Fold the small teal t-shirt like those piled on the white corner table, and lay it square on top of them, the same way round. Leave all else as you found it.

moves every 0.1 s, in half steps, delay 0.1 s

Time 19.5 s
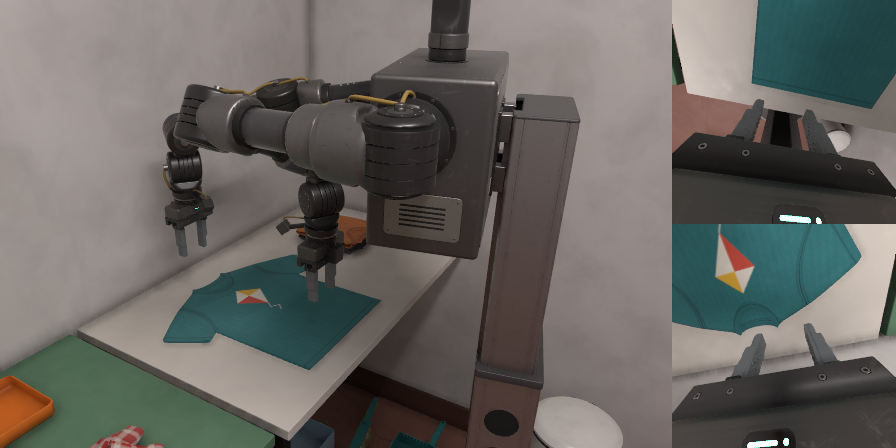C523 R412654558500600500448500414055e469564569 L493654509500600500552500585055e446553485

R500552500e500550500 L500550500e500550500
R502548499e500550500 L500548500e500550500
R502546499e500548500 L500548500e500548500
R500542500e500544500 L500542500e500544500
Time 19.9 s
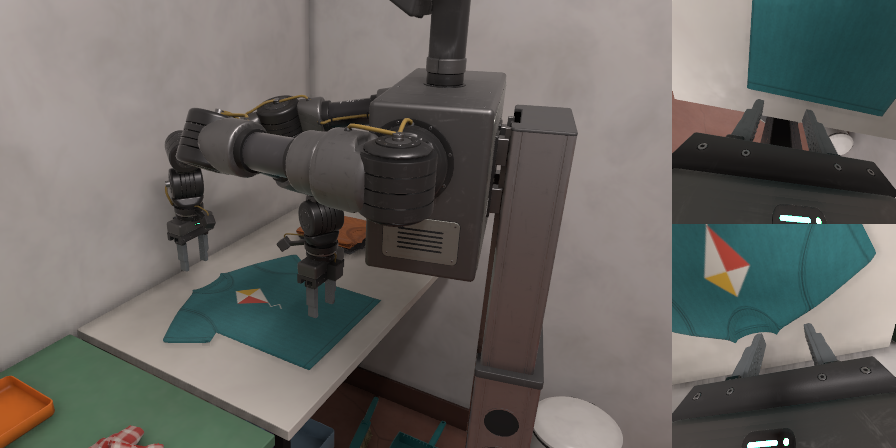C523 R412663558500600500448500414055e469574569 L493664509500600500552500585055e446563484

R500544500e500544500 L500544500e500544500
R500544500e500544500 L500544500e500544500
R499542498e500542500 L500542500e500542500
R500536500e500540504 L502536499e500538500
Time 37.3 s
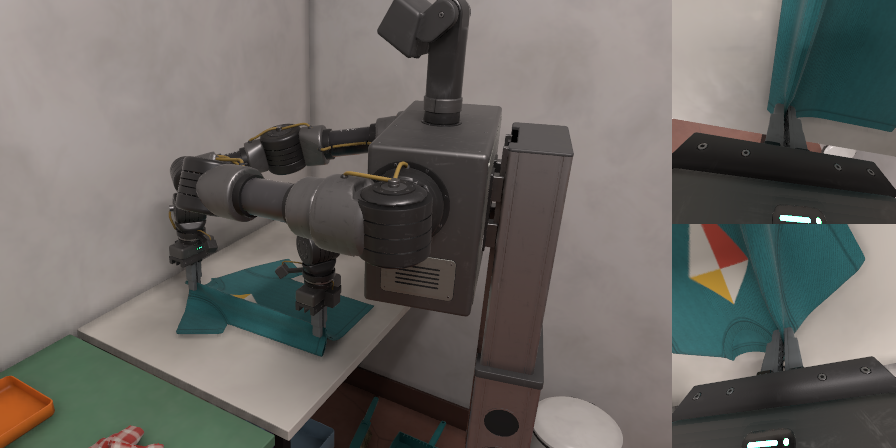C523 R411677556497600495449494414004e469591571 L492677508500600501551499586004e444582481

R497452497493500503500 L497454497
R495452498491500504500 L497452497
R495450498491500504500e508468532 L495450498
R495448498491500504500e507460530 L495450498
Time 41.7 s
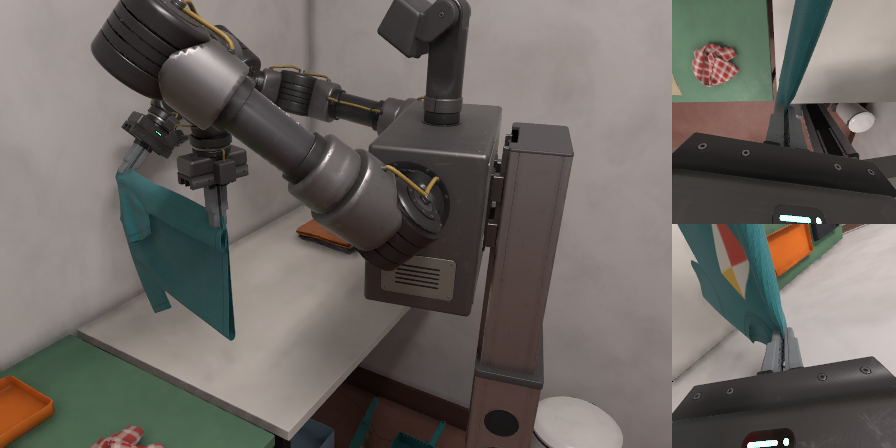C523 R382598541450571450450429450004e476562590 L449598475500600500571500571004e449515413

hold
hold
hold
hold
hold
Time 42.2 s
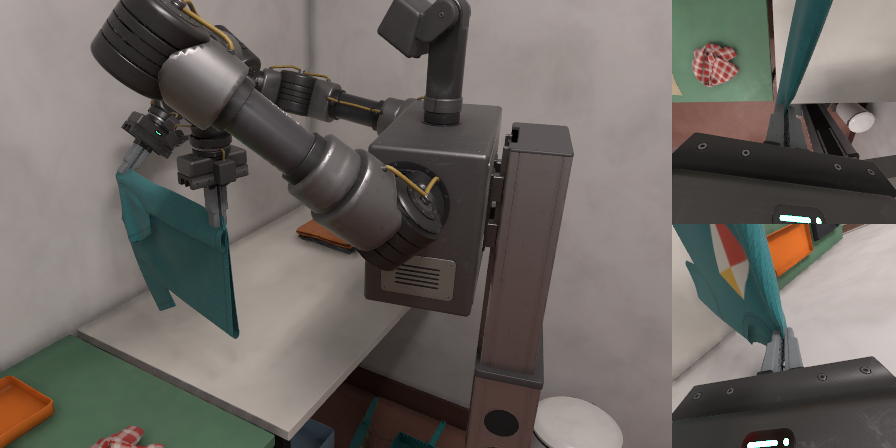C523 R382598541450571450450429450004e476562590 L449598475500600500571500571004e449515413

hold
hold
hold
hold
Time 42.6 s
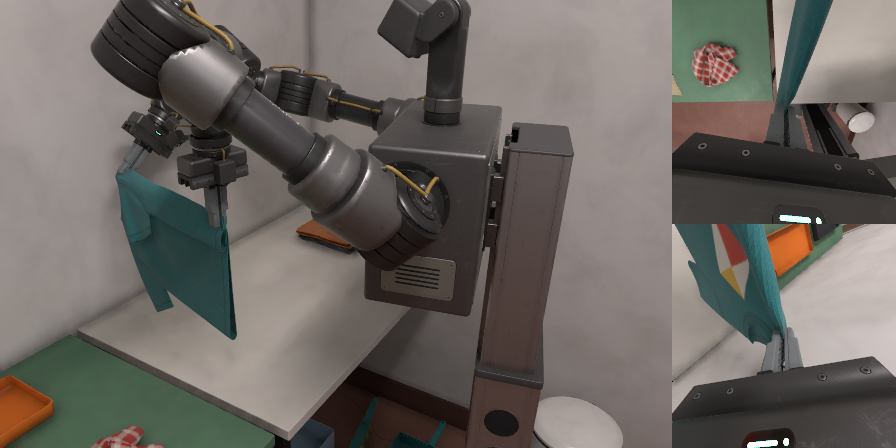C523 R382598541450571450450429450004e476562590 L449598475500600500571500571004e449515413

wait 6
R503504503 L502504499500502500500
R507510506500502500500 L502508499500504500500
R510514508500504500500 L502514499
R511514510500504500500 L502516499500504500500
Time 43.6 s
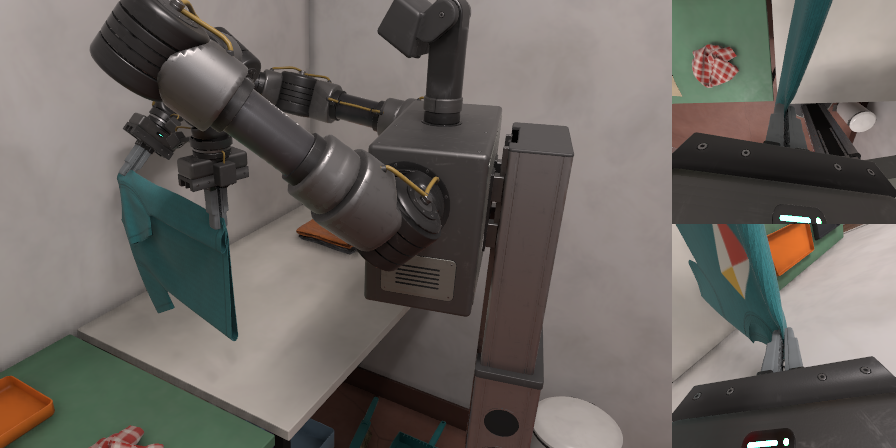C523 R383599542450571450450429450004e476563591 L449599475500600500572500570004e449515413

R514518511498504501500 L503518501500504500500
R514520511498504501500 L504518500500506500500
R517522512500506500500 L504522500500506500500
R517522514500506500500 L504524500500506500500
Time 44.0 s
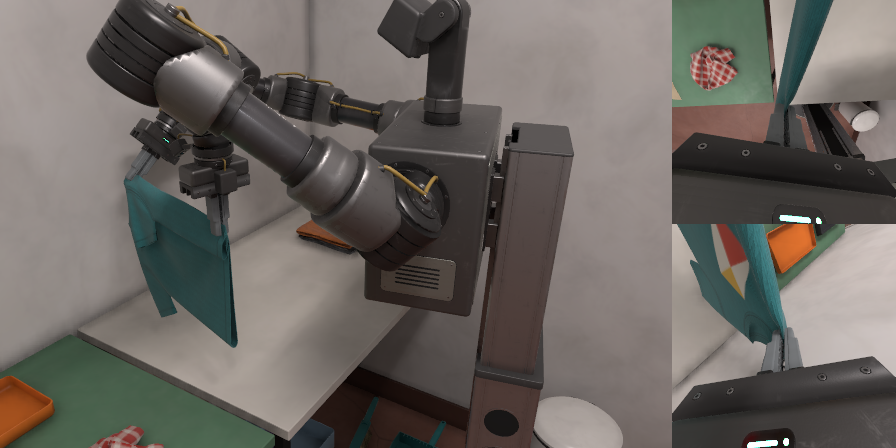C523 R386602544448570452448429452004e478567596 L449602475500600500573500568004e448517414

R519526513500506500500 L505526502500506500500
R520528515500506500500 L508528503500506500500
R523530516500506500500 L508528503500508500500
R525532517498508501500e519542528 L508530503500508500500e490510507
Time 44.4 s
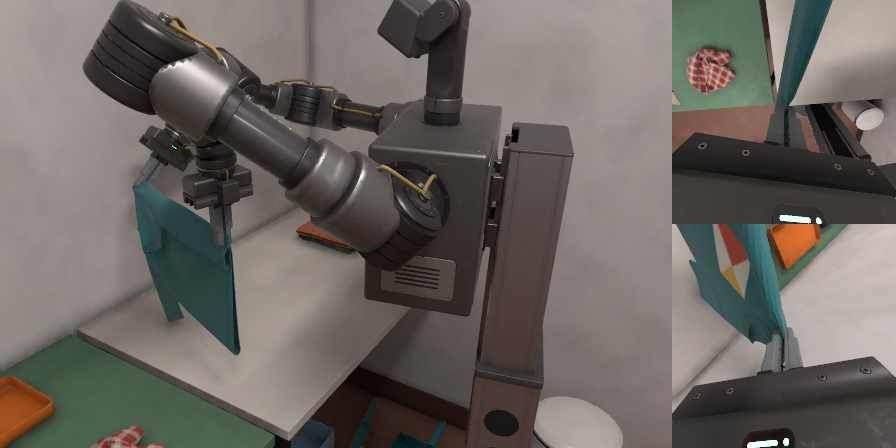C523 R389607546446571454447429454004e481571601 L450607475500600500576500566004e445519415

R526534519497508499500e518552525 L508532503500508500500e489514514
R528534518499508498500e519554522 L509534505500506500500
R527534521500506500500e519548522 L511536506500506500500
R530536522502506499500e521546521 L512536508500506500500
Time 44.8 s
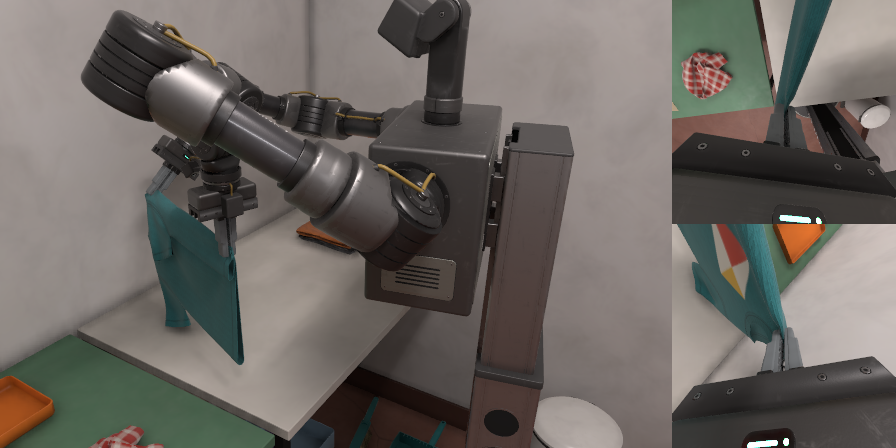C523 R394613550445571456444429457004e484580606 L452613476500600500579500562004e443522418

R532538523502506499500e522550521 L515536509501508502500
R532538523501506497500e519552513 L518538510500508500500
R534540522501506497500e521554512 L521540512500506500500
R533540525503506497500e522554510 L520540515500504500500
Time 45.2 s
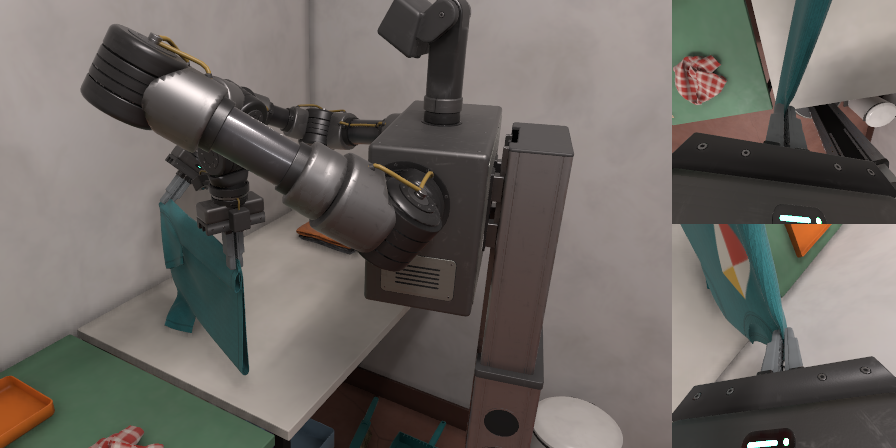C523 R400621554444572459442430458004e489589610 L455621478500600500582500558004e440526422

R536542526503506497500e524556509 L523542516500504500500
R535542524502504495500e523550507 L524542515500506500500
R537544523502504495500e526548510 L527544516
R537544523503504497500e530542513 L526544519500504500500
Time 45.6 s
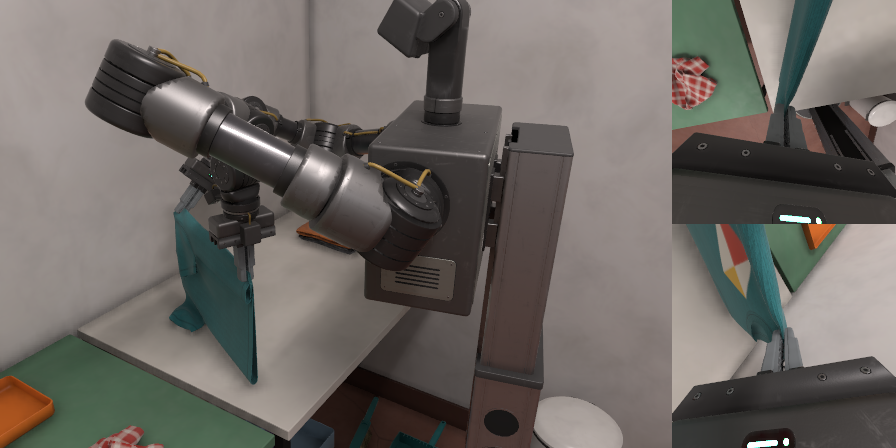C523 R406628558444574462439432459004e493599612 L458628480500600500583500556004e437531429

R538546525503504497500e532536516 L529544520
R536546526502502495500 L531544521
R536546526502500495500 L537546523
R535544524502500495500e535514524 L538544525
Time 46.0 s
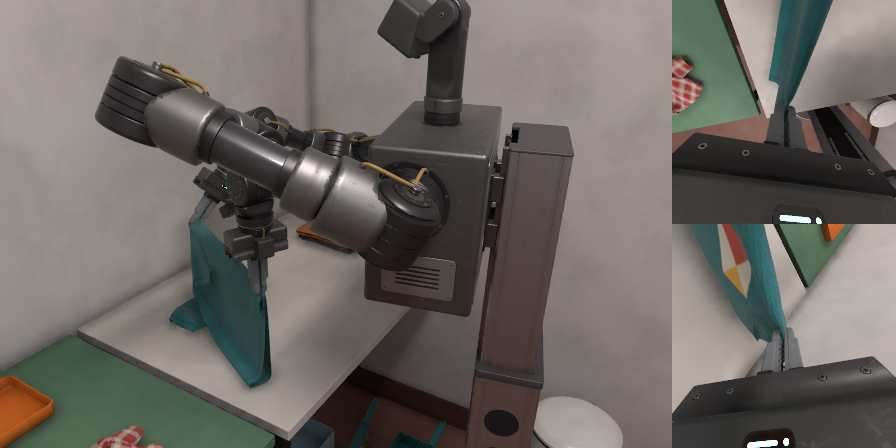C523 R414638564446576465436435459004e499607615 L464638484500600500584500555004e435537439

R538546525502500495500e537504527 L540546526
R538546525502498495500e538498531 L541544528
R538546525504498494500e536504526 L543546527
R535544524e533510520 L541544528500498500500
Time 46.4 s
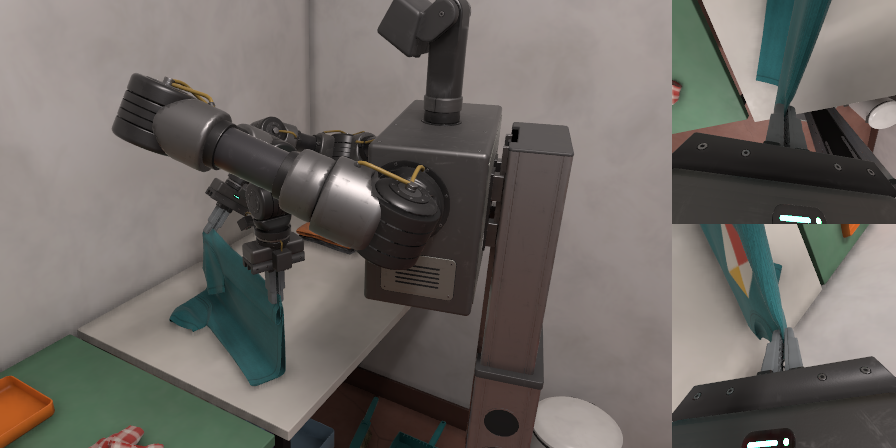C523 R420646568448578466434438457004e506608620 L472646490500600500584500555004e435544451

R535544524503498497500 L541544528
R537546523502498495500 L541544528
R538544525504498494500 L540544526
R537544523 L539542524503500501500
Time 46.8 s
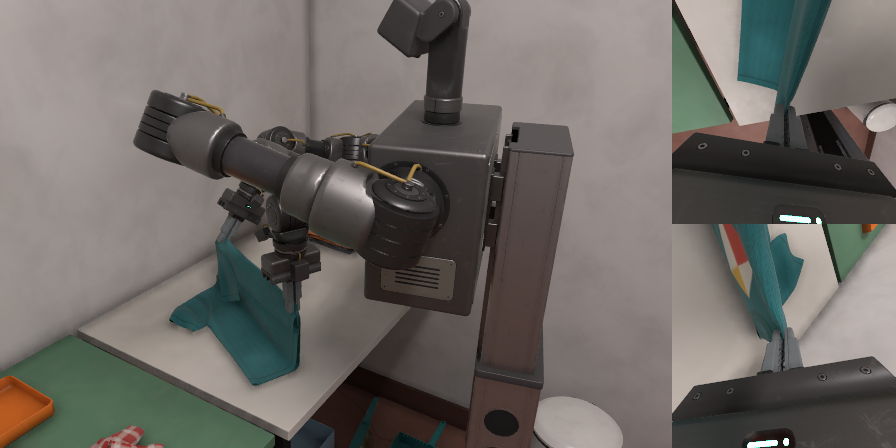C523 R427655573451581467433441455004e512611624 L480655495500600499583500556004e437552464

R535542524503500497500 L537542523
R534542522503500497500 L537542523
R534538522502500495500 L535540524500500500500
R532538523502500495500e531520506 L535538524
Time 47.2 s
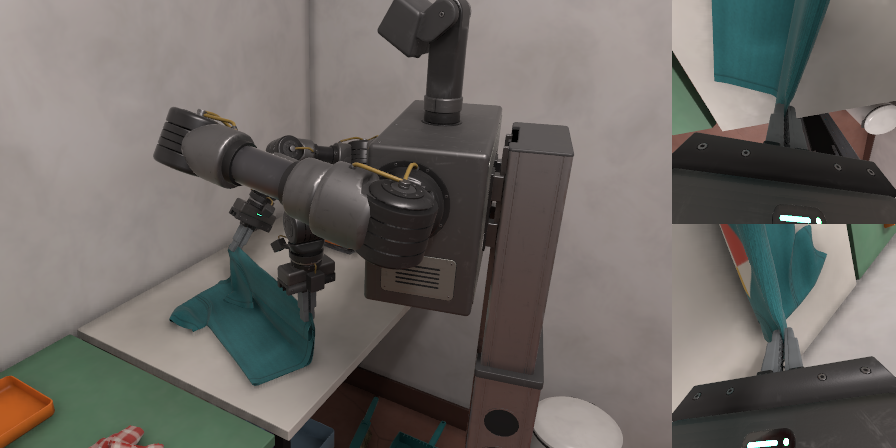C523 R433662577453582468432443454004e519614626 L486662499500600500583500556004e441561474

R532538523 L531538521
R531538521503502497500 L531536521
R531536519 L531536519e518548529
R530534517503500497500 L531534519e516556526
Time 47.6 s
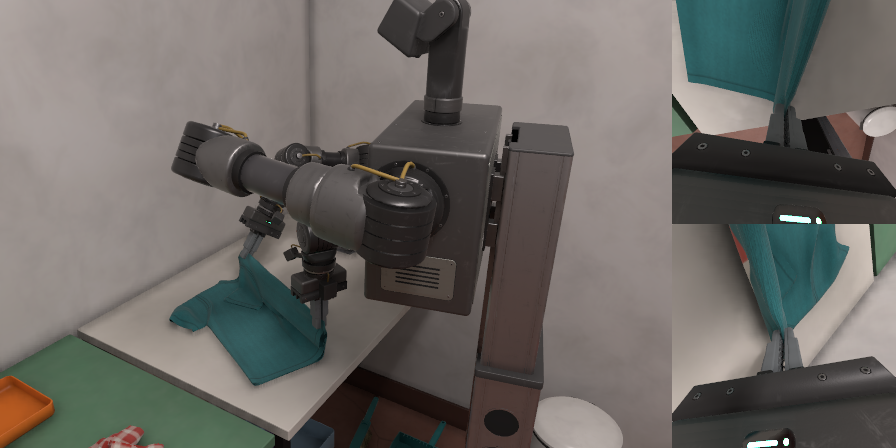C523 R439669581455584469431445453004e525617627 L492669503500600500583500556004e445568482

R529532520503500497500 L528532518e516552521
R526530519 L526530519
R525530517501500497500 L525528517
R525528517501500497500 L524528515
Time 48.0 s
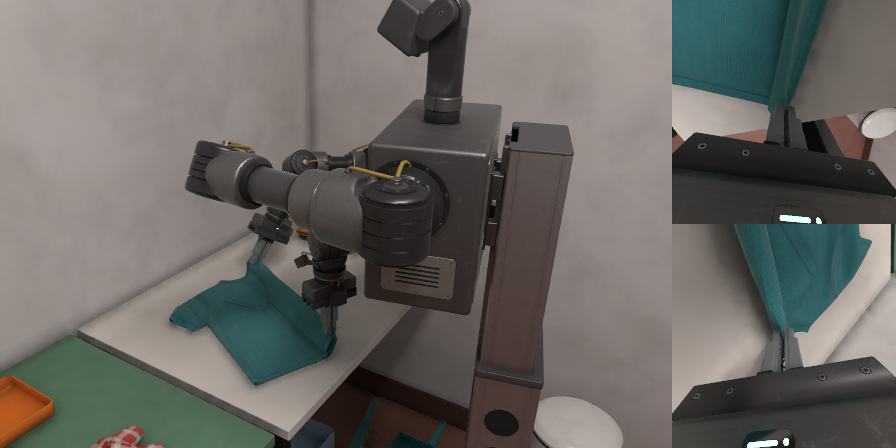C523 R445676585457585470430447452004e531618629 L498676507500600500583500556004e448577487

R523526516 L522526514
R522524514 L521524512e514538511
R518522511502502499500 L518520511e512540508
R518520511 L518520511e508544503
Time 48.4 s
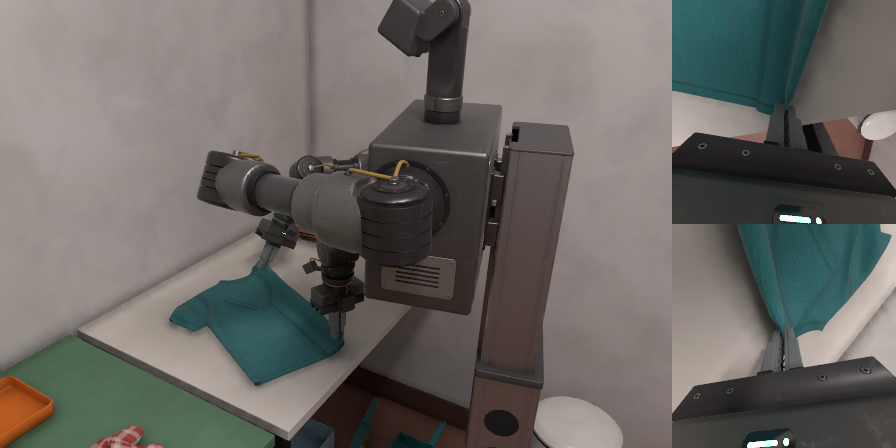C523 R449681588457586471429448452004e535620630 L502681510500600500583500556004e452583490

R516516510501500497500 L516518510
R515516509501500497500 L515516509
R512514508 L512514508
R510512507 L511512506
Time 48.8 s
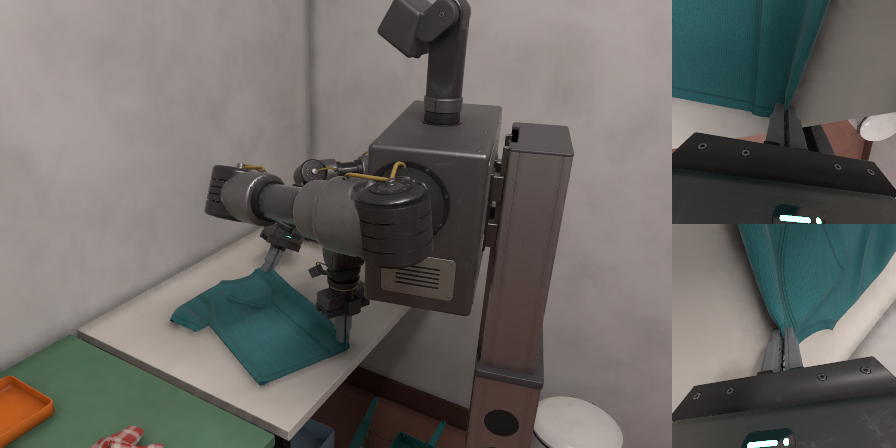C523 R452684590458586471429449452004e538620630 L505684512500600500583500556004e454590492

R507506506
L503502503
hold
hold
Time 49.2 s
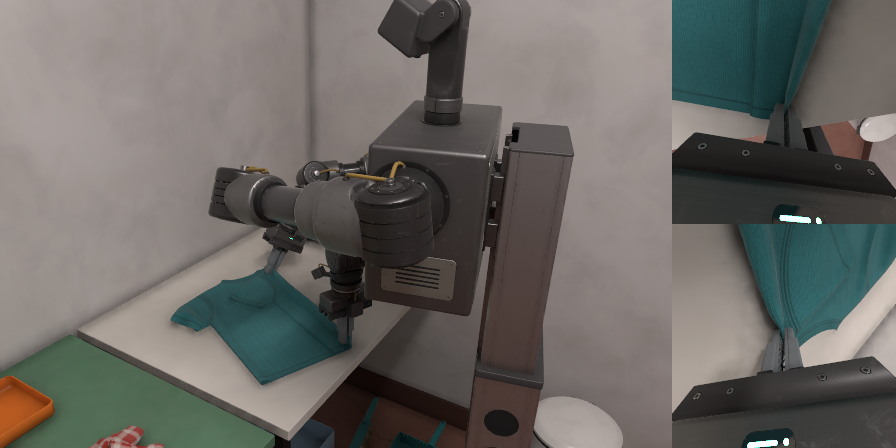C523 R453686591458586472429450452004e540621631 L506686513500600500583500556004e455591493

hold
hold
R500500500500500500531 L499500498500500500531
hold
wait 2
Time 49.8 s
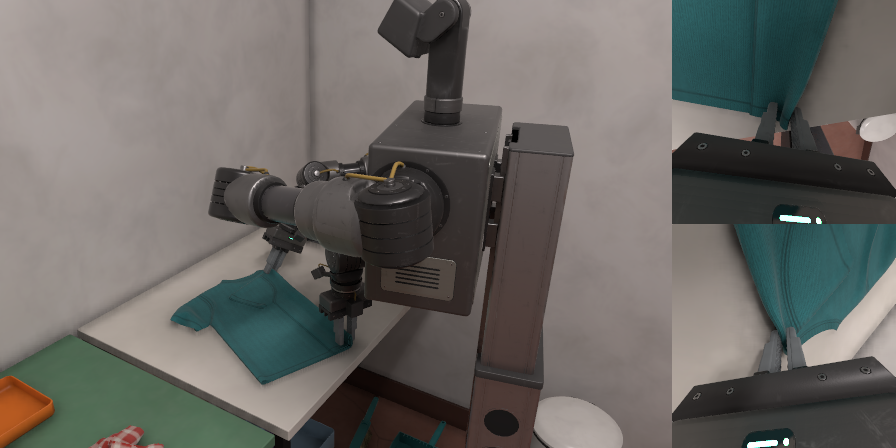C523 R453686591458586472429449452009e540621631 L506686513500600500583500556020e455591493

hold
hold
R505502502 L501496502
R506496504 L501490502
